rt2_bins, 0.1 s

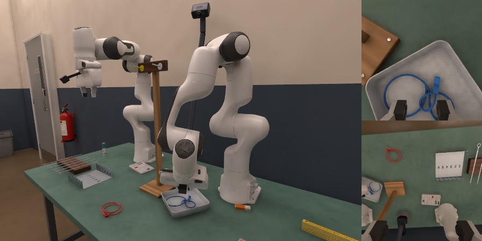R 483 -156 482, 0 0 -100, 0 -100 0, 80. L 266 222 77, -41 -41 -82, -60 79 -10, 35. Camera 861 780 515, -71 -68 -17, -69 72 -2

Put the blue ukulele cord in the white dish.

0 128 128 128 128 128 128 0 132 125 142 128 128 128 145
